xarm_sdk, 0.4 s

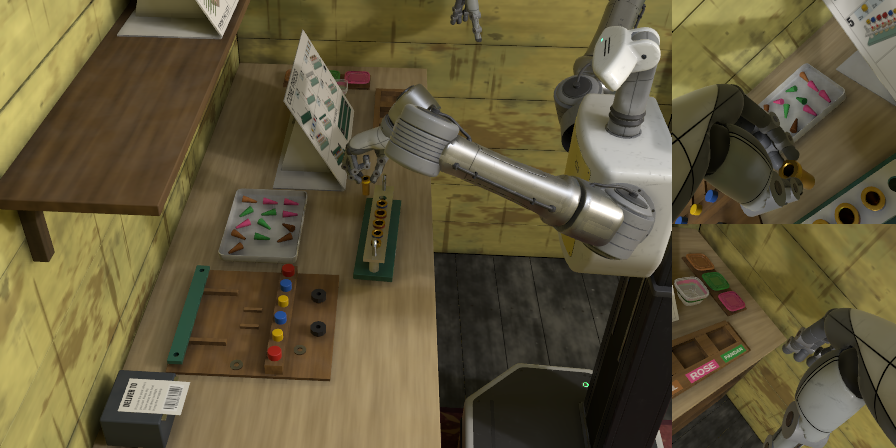R 347 -610 331, 0 0 -100, 42 -91 0, 104, tips 9 -10 133, 25 112 135, 7 113 135, -11 113 131. L 566 -109 177, 0 0 -100, -100 9 0, 16, tips 16 -32 134, 26 -64 135, 7 -65 135, -11 -46 60. Base. Camera 447 1370 1189, 10 -78 -61, -99 -12 0
right.set_servo_cartesian([346.8, -610.1, 331.4, 180.0, -0.1, 24.9])
right.set_gripper_position(850)
right.move_thumb(8.8, -9.9, 133.1)
right.move_index(24.9, 112.2, 134.9)
right.move_middle(6.5, 112.7, 135.3)
right.move_ring(-11.4, 113.1, 131.3)
left.set_servo_cartesian([565.7, -109.0, 176.8, 180.0, 0.1, -95.2])
left.set_gripper_position(130)
left.move_thumb(15.6, -32.4, 133.7)
left.move_index(25.6, -64.2, 135.1)
left.move_middle(6.9, -64.7, 134.9)
left.move_ring(-10.7, -46.3, 60.0)
base.move(0.0, 0.0, 0.0)

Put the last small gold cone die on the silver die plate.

right.set_servo_cartesian([346.6, -610.2, 331.4, 180.0, -0.1, 24.9])
left.set_servo_cartesian([529.9, -183.7, 153.1, 179.9, 0.1, -94.4])
left.set_gripper_position(7)
left.move_thumb(13.6, -44.5, 129.9)
left.move_index(24.5, -59.2, 133.6)
left.move_middle(6.3, -58.4, 132.5)
left.move_ring(-10.7, -45.4, 60.6)
base.move(0.0, -0.2, 0.0)
